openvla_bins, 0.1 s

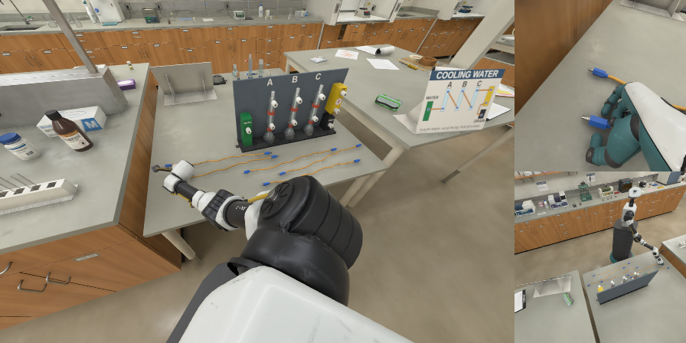R -427 48 885, -44 66 61, -25 -74 63, 18, tips 17 22 107, 17 68 108, 6 43 71, -10 40 61, -22 39 56. Base. Head -64 49. Camera 709, 2 -65 -76

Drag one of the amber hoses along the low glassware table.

129 124 123 128 128 127 49 128 130 128 128 128 128 128 129 129 128 128 129 128 128 128 128 128 128 128 128
